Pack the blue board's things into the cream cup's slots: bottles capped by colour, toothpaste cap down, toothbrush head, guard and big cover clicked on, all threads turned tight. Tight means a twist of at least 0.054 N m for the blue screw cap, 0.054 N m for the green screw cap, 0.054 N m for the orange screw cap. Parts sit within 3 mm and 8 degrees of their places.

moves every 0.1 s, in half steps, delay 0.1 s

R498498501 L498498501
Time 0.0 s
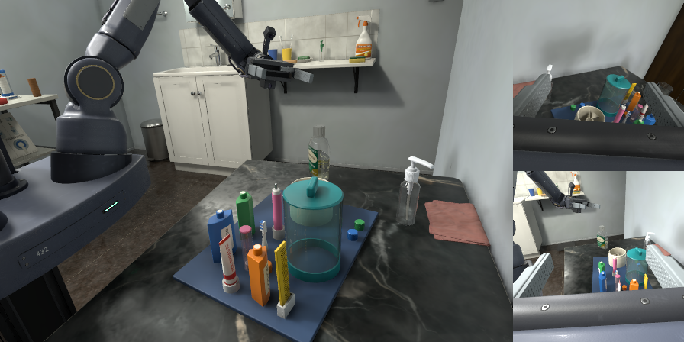C524 R441505305556507583583498444110e369442290 L516522429537507407409480463110e449457464

B503503506
B510512521
B518523540
R504500505 B522530552
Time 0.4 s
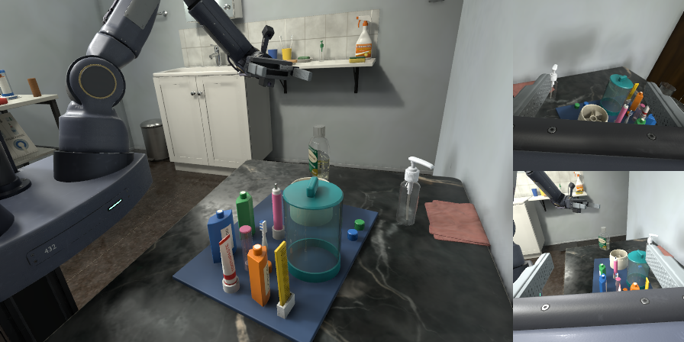C524 R447505309552507585585498448110e373442291 L517521436540507409411481459110e449457466

B522530551
B518524541
B511514524
hold
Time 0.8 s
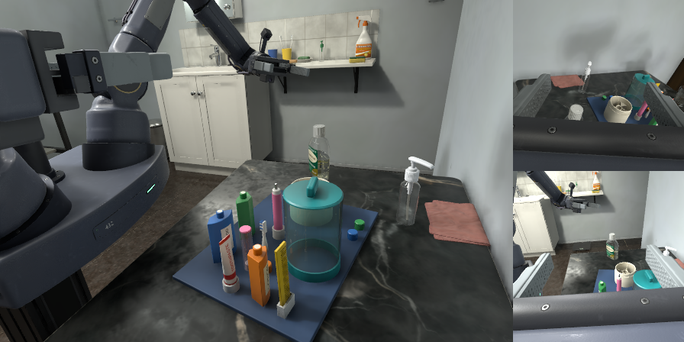C524 R468505328541507591591498460110e397442299 L520522463552507415417480448110e448457484

hold
hold
hold
hold
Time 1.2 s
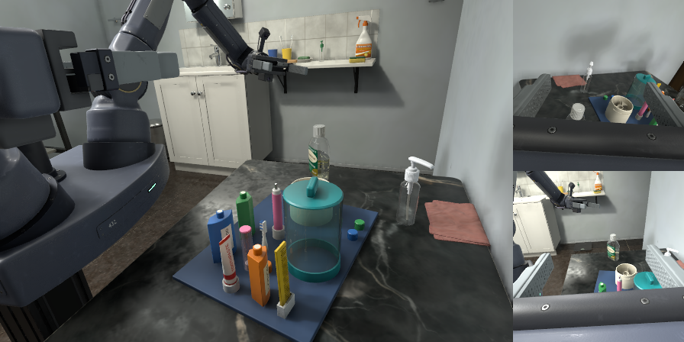C524 R468505328540507591592498460110e399442300 L520522463552507415417480447110e448457485

hold
hold
hold
R502502499498502501500
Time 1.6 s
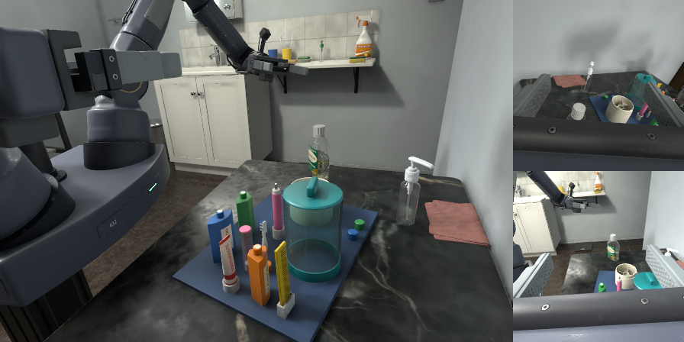C524 R468505328540507591592498460110e399442300 L520522463552507415417480447110e448457486

R509506500497504503500
R519512503495506504500
R529518502492510508500
R538524503491514508500
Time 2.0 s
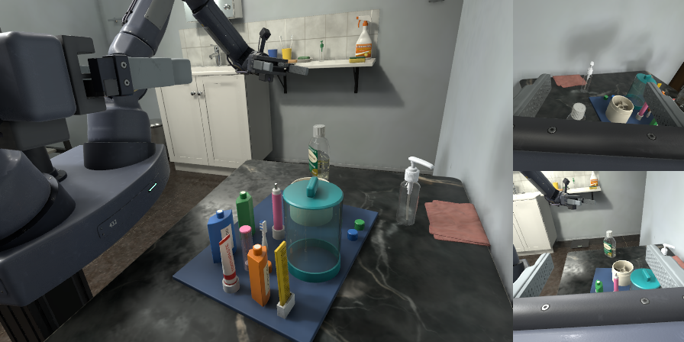C524 R471507328543511590590499457110e400442300 L520522463552507415417480447110e448457486

R546528502488518512500e499504494
R555532500487522515500e496504491
R559534496485526515500e499504492
R561534495485528515500e501504493
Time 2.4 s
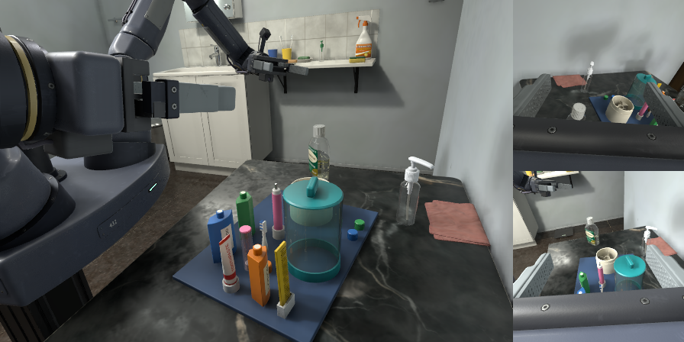C524 R482513329553522582584503445110e400443299 L520522463552507415417480447110e448457486

R563534490486532517500e499504494
R562532486486536517500e499504494
R560530483486538517500e499504494
R555528481486540519500e501504493
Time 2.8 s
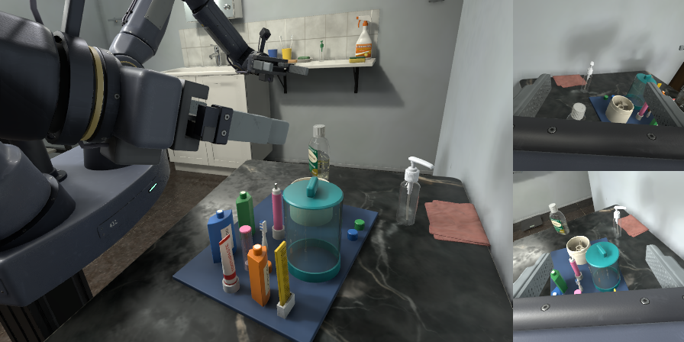C524 R496520327566537565568505427110e401444297 L520522463552507415417480447110e448457486

R549524477488542518500e501504493
R541520474489542516500e500504491
R531516471489542516500e499504492
R525510472491540515500e499504492
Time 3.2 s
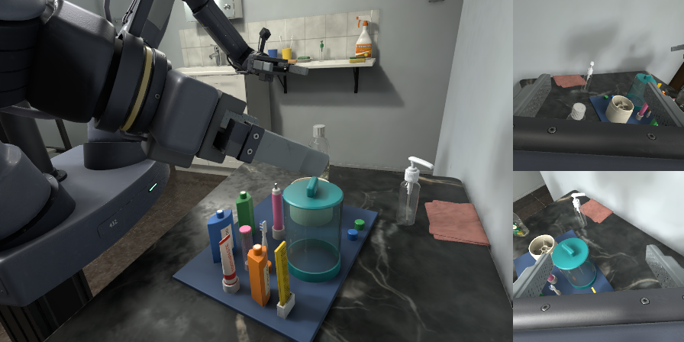C524 R505525322576550541544506410110e401445295 L520522463552507415417480447110e448457486

R517506473492538512500e499504492
R510504472492536512500e500506491
R503502472494534511500e499504494
R499500477495530509500e499504494
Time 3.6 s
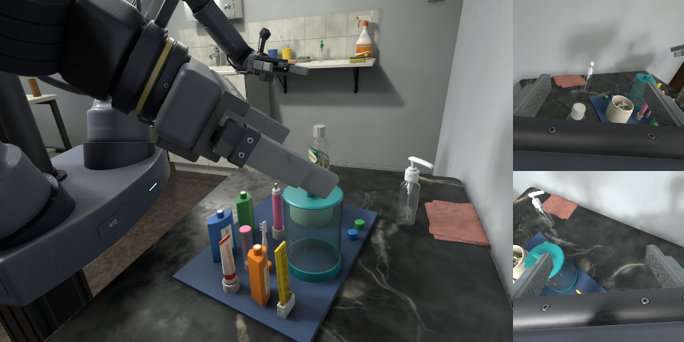C524 R509527317579560517518503402110e401446293 L520522463552507415417480447110e448457486

R496498480494526507500e499504494
R495496483495522504500e499504494
R494498485497516503500e500504496
R493498490499512503500e501502497
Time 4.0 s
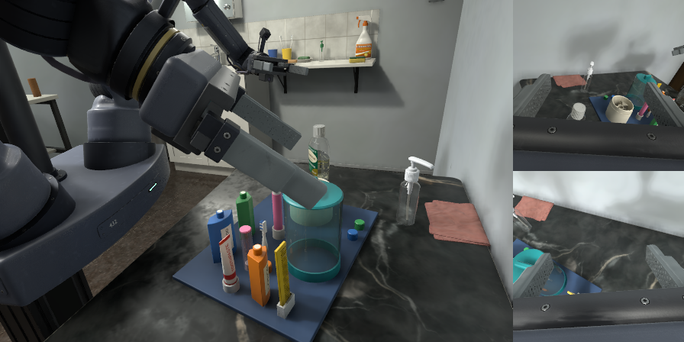C524 R509527313577563500500501400110e401447292 L520522463552507415417480447110e448457486

hold
hold
hold
hold
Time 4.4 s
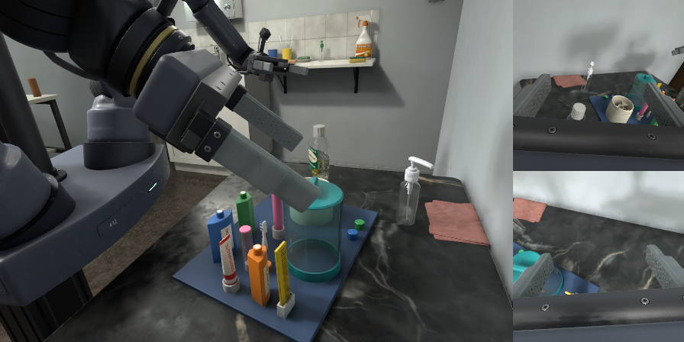C524 R508527312577564497496500400110e401447292 L520522463552507415417480447110e448457486

hold
R497496499
hold
R497498499
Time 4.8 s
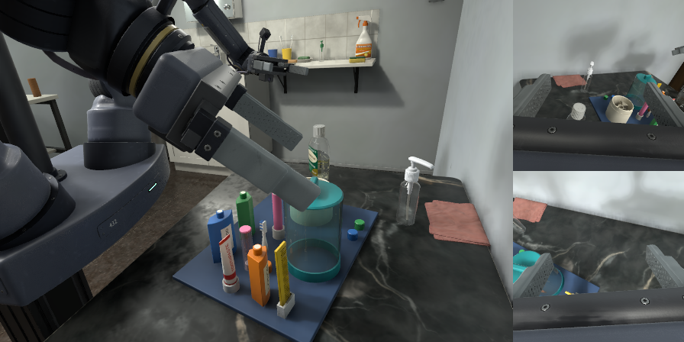C524 R508526312577564497496500400110e401447292 L520522463552507415417480447110e448457486

hold
hold
R495512533500506500460
R495524568499514498460
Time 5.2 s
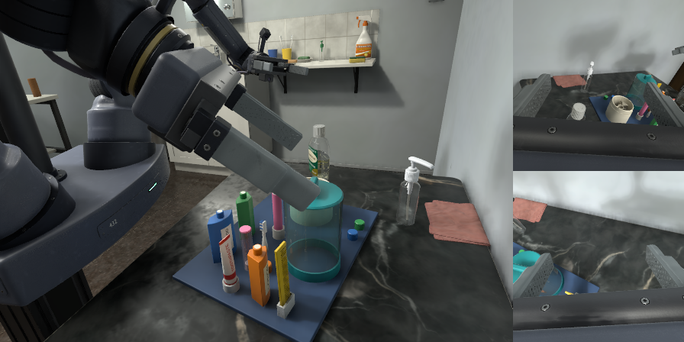C524 R508527312577564497496500400110e400446292 L520522463552507415417480447110e448457486

R495530594498518496460
R495534605498520496500
R493536610499520498460
R493538610499520498470e667560534
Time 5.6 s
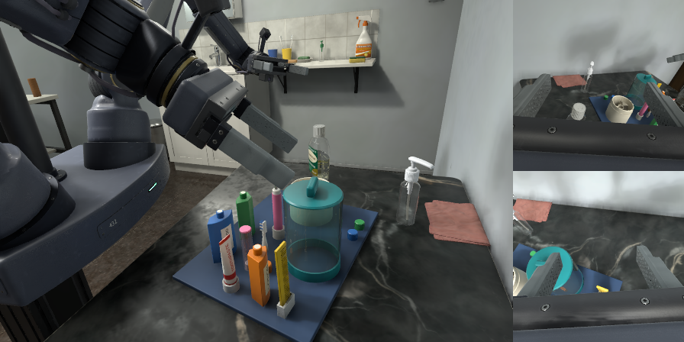C524 R507534332577563487483500401081e418455285 L520522463552507415417480447110e448457486

R494538607498520496500e664560566
R501540598498520496500
R520542561499514498500
R536542522
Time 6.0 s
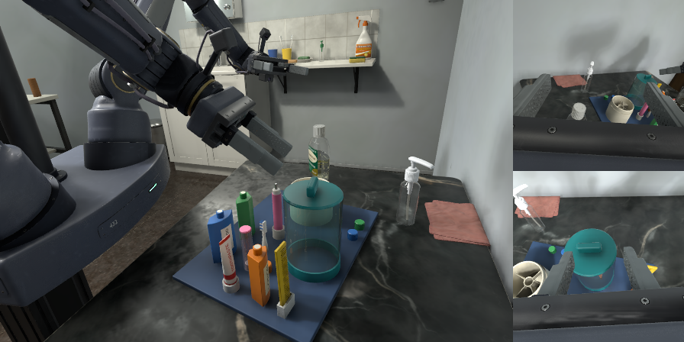C524 R507542354575561476470500405058e451467298 L520522464552507415417480447110e448457485

R527528497500502500500
R509510496
hold
hold
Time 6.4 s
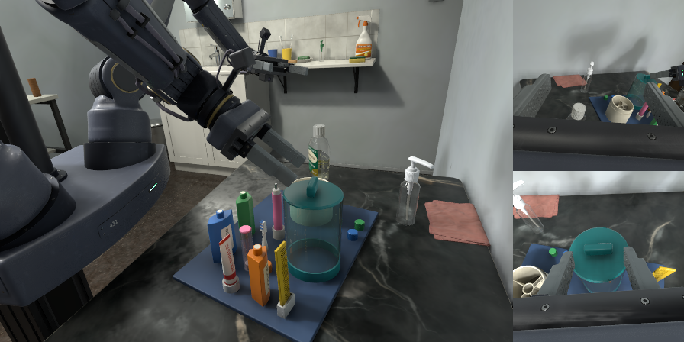C524 R512547354575561474468499405058e459472302 L520522463552507415417480447110e448457485

R497498499
hold
R506504498
R518514492
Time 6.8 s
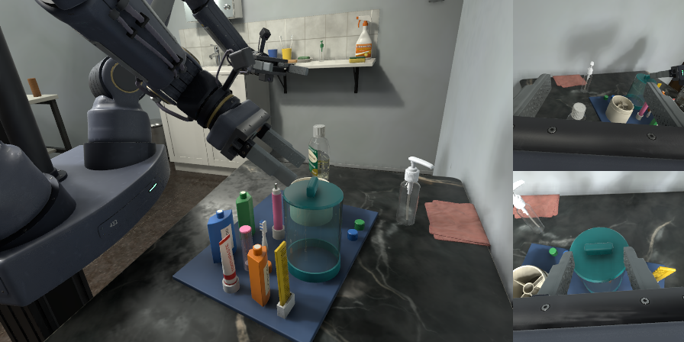C524 R512547354575561475468499405058e459472302 L520522464552507415417480447110e448457486

R528522488502502499500
R529524487
R522518490
hold
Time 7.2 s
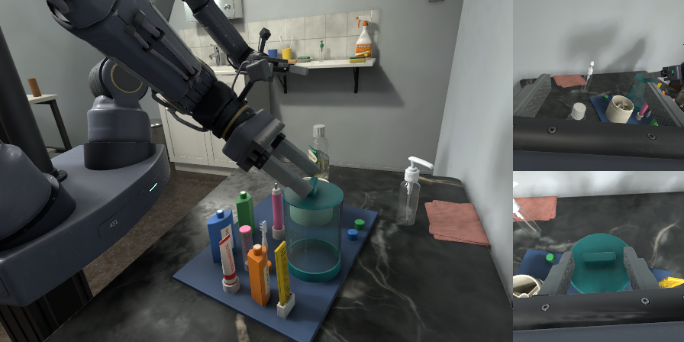C524 R518552352575562474467500405058e461475301 L520522464552507415417480447110e448457486

R501500497
hold
hold
R497498499
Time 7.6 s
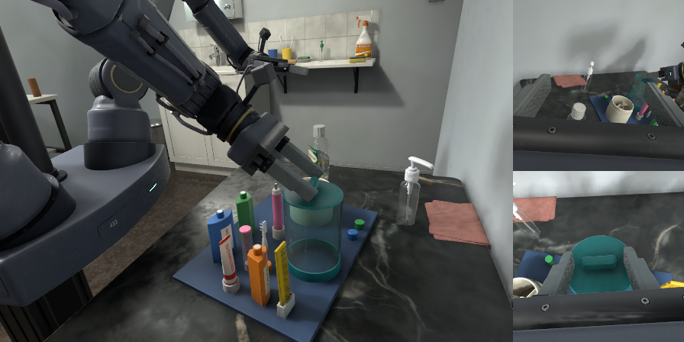C524 R519552352575561474467500405058e461477301 L520522464552507415417480447110e448457486

R497498499499500498470
hold
hold
hold
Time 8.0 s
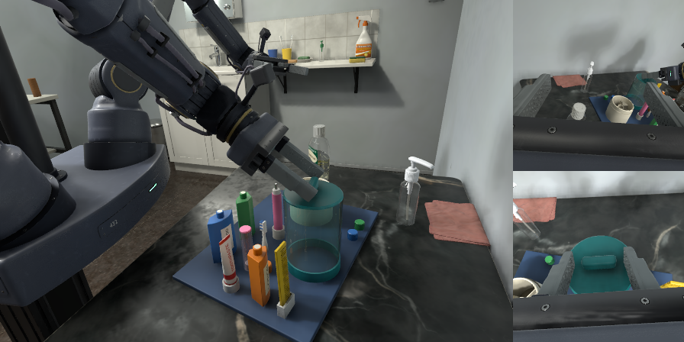C524 R518552352575561474467500405057e462477301 L520522464552507415417480447110e448457486

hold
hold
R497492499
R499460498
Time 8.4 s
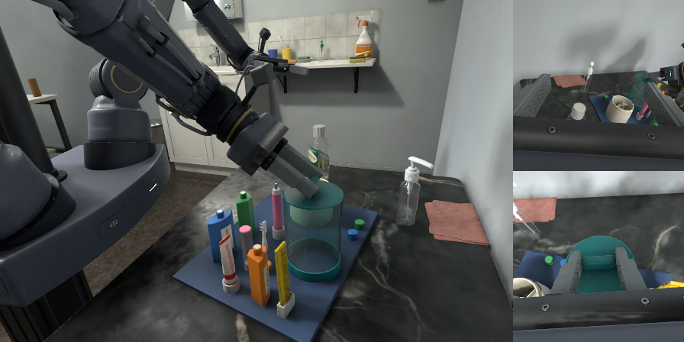C524 R518552352575561474467500405039e462477301 L520522464552507415417480447110e448457486

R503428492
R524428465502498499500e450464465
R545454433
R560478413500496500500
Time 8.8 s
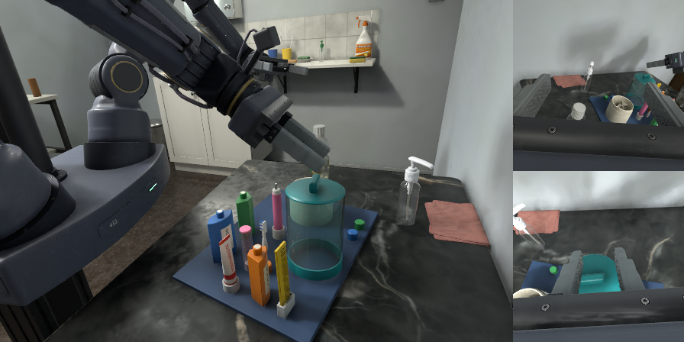C524 R522541348575561475468500405030e455470298 L520522464552507415417480448110e448457486

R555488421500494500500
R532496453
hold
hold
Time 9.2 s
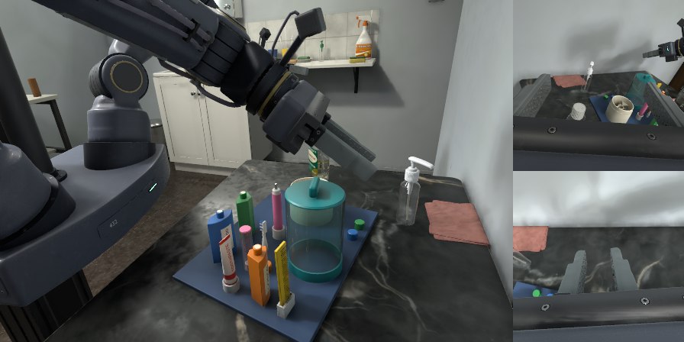C524 R531539335575561477471500404028e447469290 L520522463552507415417480447110e448457486

R474502520500500500530
R448506540
R428506560
R421508565
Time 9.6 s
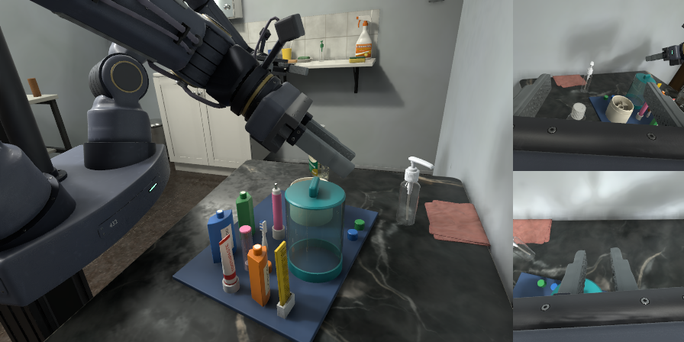C524 R525540341576561477471500404029e448468291 L520522463552507415417480447110e448457486

R420512567
R425516563500498500500e535506541
R467526538
R510534509
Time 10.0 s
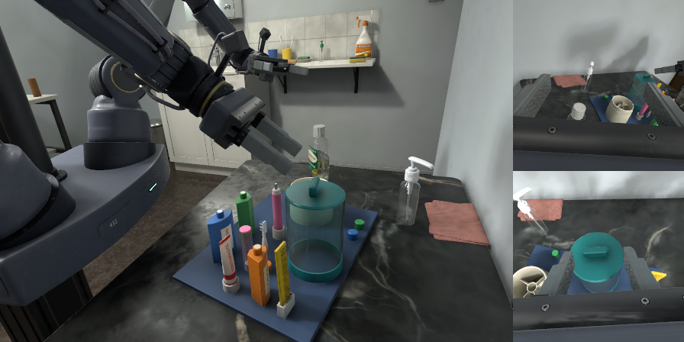C524 R509542354576561478472500404058e453467299 L520522464552507415417480447110e448457486

R521528498
hold
hold
hold
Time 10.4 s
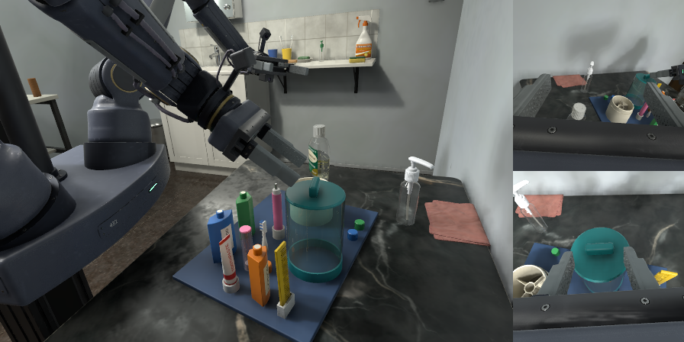C524 R512547354576561478472500404058e458471301 L520522463552507415417480447110e448457486

R510508493500502500500
R526520489
R531526486500502500500
R528524488500502500500
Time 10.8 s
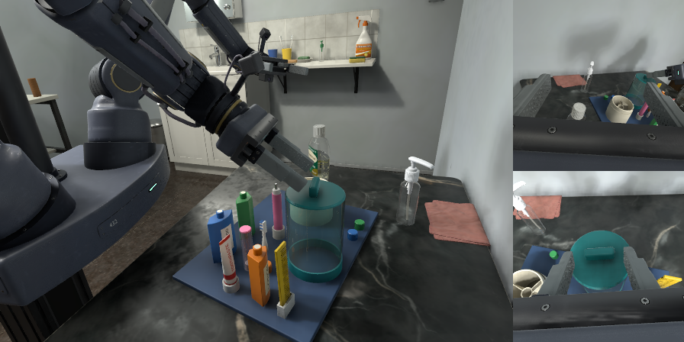C524 R516550353575561477471500404058e459473301 L520522464552507415417480447110e448457486

R518514492500502500500
R505504496
hold
hold
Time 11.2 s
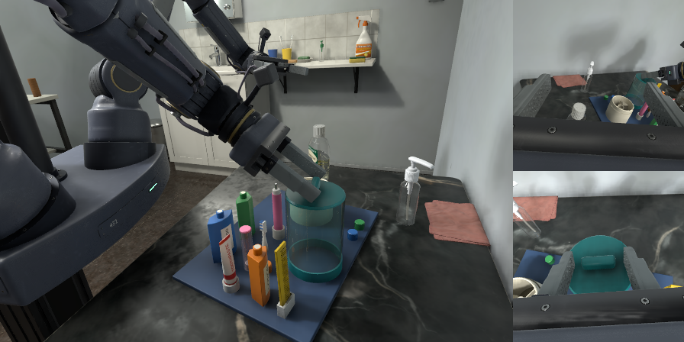C524 R519552352575562476470500405058e461476300 L520522464552507415417480447110e448457486

R497498499500500500470
hold
hold
hold
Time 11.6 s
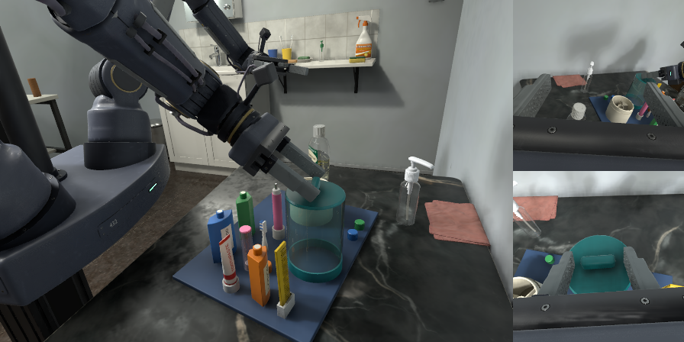C524 R519552352575562476470500405056e461476300 L520522464552507415417480447110e448457486

hold
hold
R499492498
R499462498
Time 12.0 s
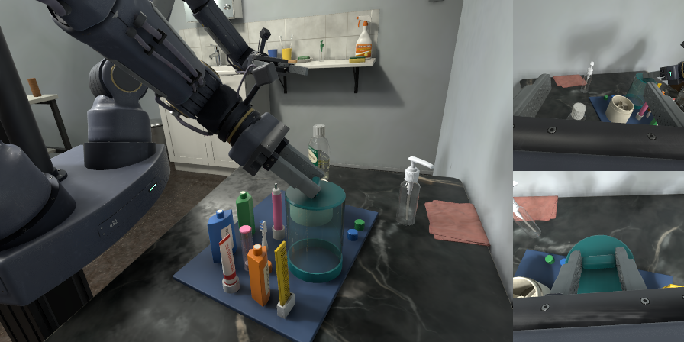C524 R519552352575562476470500405039e461476300 L520522464552507415417480447110e448457486

R503430492
R522430466e452466471
R544454435499498498500
R559478415499496498500
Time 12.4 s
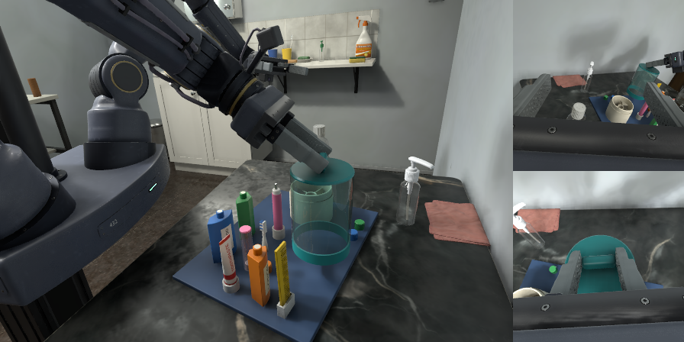C524 R522541348575562476470500405039e454469298 L520522464552507415417480448110e448457486

R563486409
R563494409500496500500
R558502414
R540528441
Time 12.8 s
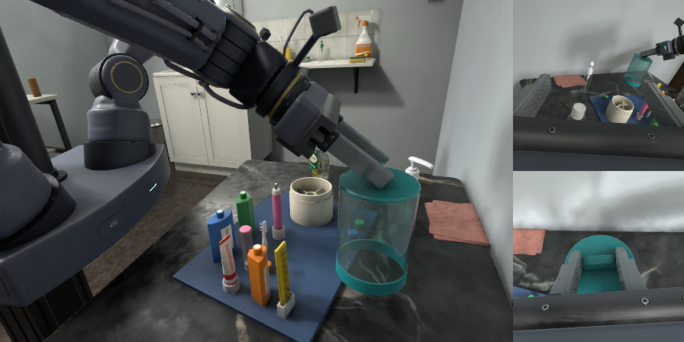C524 R536539329576562478472499404039e446469289 L520522463552507415417480447110e448457486

R520552470
R505542491
R498518496
hold
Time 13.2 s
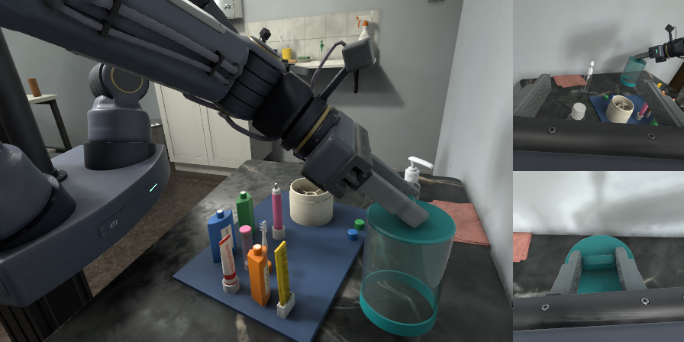C524 R541546323576561478473499404039e448475285 L520522463552507415417480447110e448457486

R497498499500498500500
hold
hold
R498502501
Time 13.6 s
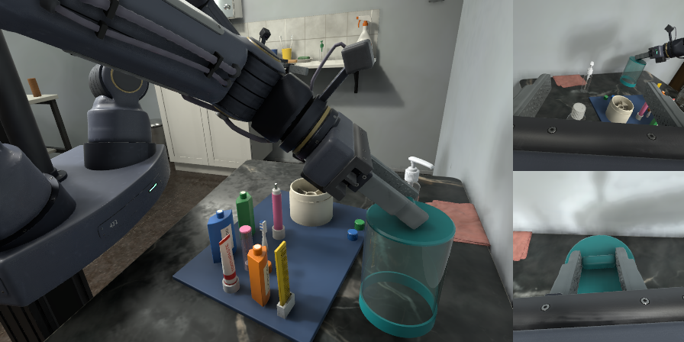C524 R540547323576562479473499404039e448475285 L520522463552507415417480447110e448457486

R498508501
R498518501
R497526499e514526492
R497530499
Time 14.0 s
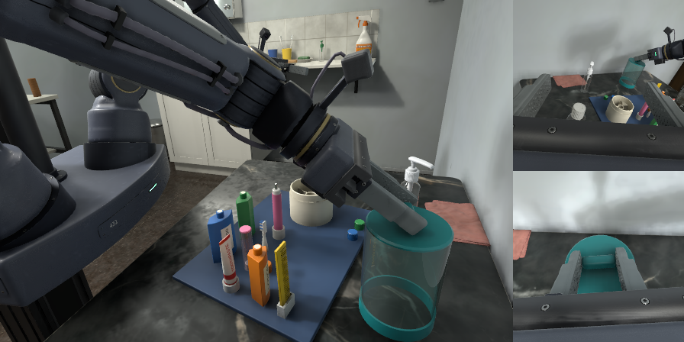C524 R540549323576562479474499404039e449476285 L520522463552507415417480447110e448457485

R497528499
R498518501
hold
hold
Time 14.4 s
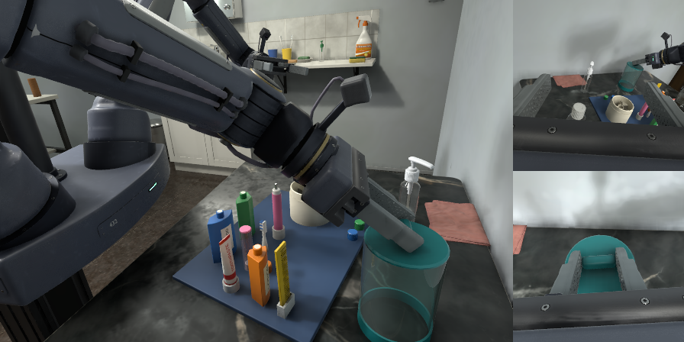C524 R540554323576561479473499404039e451481283 L520522463552507415417480447110e448457486

hold
R497500499500500500513
hold
hold
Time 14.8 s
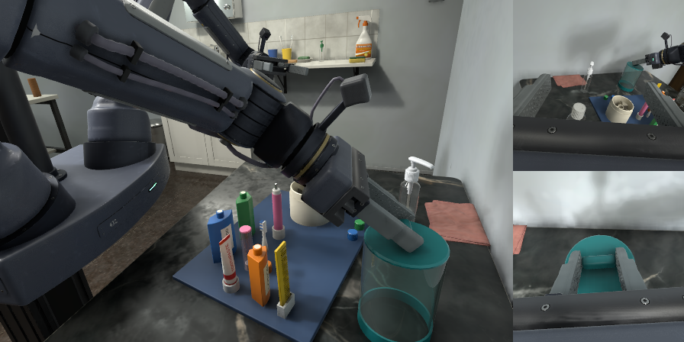C524 R540554323576561479473499404039e451481283 L520522463552507415417480447110e448457486

hold
hold
hold
R483486505 L498496486502502499500
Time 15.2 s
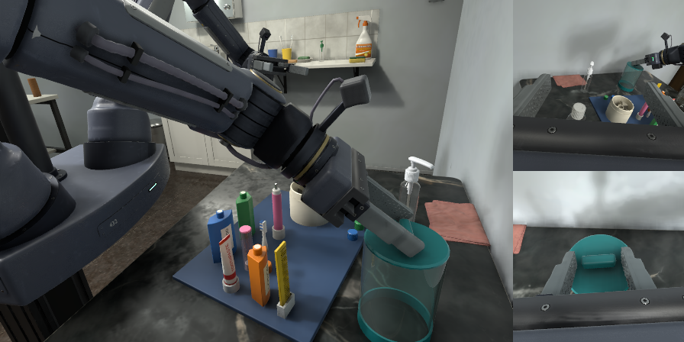C524 R540555323576561479473499404052e451481283 L520522463552507415417480447110e448457486

R454464514 L498494460504506498500
R423460529502502499500 L498506429507510497500
R401478547503506501500 L497530403511512495500
R389498566501508502500 L497548388513514494500
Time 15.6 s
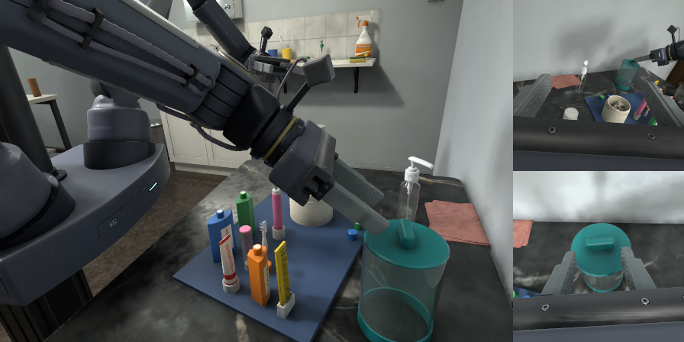C524 R529549328576561478473500404052e447475284 L520523453548509413414483451110e448456484

R385510572501508502500 L498552385513516494500
R384514574501508502500e541502539 L497552388513516494500
R382516575501508502500 L496552386513514494500
R384516574502508504500 L497552388513514494500
